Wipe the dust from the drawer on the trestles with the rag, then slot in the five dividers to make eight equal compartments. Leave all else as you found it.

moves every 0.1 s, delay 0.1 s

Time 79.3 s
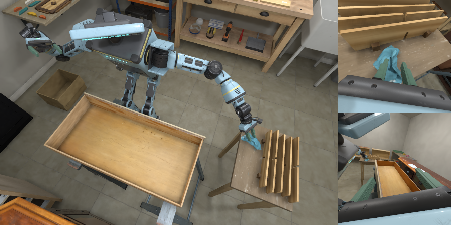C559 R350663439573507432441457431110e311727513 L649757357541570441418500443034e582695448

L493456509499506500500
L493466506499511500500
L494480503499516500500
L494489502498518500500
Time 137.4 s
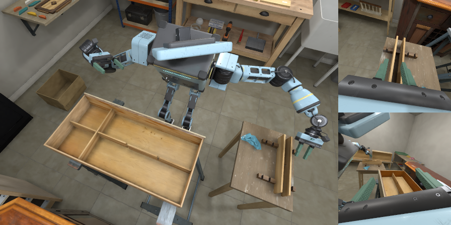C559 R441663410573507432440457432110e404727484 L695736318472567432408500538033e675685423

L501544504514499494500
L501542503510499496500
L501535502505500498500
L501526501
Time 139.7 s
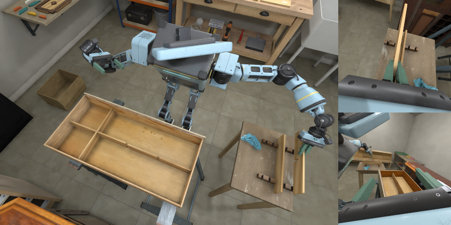C559 R441663409573507432440457432110e404727484 L692725319476579444408500539008e674677421

L460473490499504500500e500495502
L452486489499505500500
L448493486499505500500
L447498486500505500500
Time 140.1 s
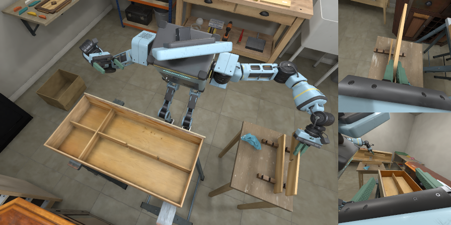C559 R441663409573507432440457432110e404727484 L672717314473579445411501545008e674674421

L448500484500505501500
L449500482500504501500
L449500480500504500500e498507477
L450500478500504500500
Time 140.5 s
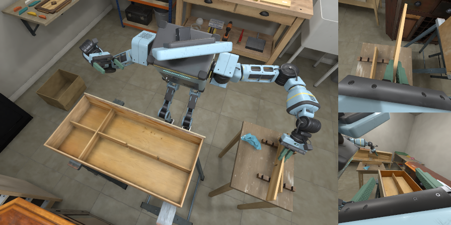C559 R441663409573507432440457432110e404727484 L649717307469579447414500551008e673675413

L452499476499504501500
L452500475500504500500
L452499475500503500500
L452500477499502500500
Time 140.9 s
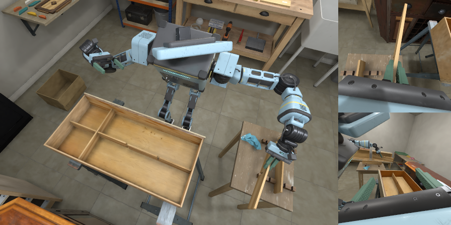C559 R441663409573507432440457432110e404727484 L628717296466579449417500555008e670679398

L450499481499502500500
L448499486500503500500
L448499490
L447499493499501501500
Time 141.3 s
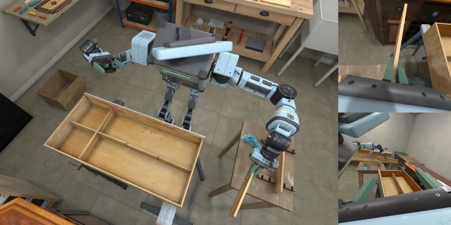C559 R441663409573507432440457432110e404727484 L605717289465579450418500558008e663684383

L446499496499502501500
L447500499
L447500501
L447500504500501500500e477506474
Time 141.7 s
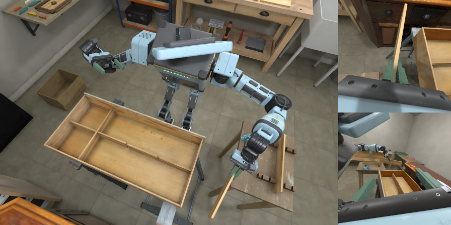C559 R441663409573507432440457432110e404727484 L582717289464579450419500559008e654689371

L446499507e476503475
L447499509
L447500512
L449501514500501500500
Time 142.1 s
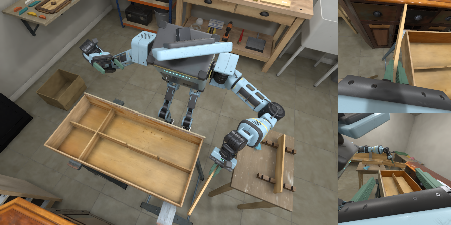C559 R441663409573507432440457432110e403727484 L558717293464579451420500560008e642691360

L449500517
L451500520
L452500523
L453500525e467500484
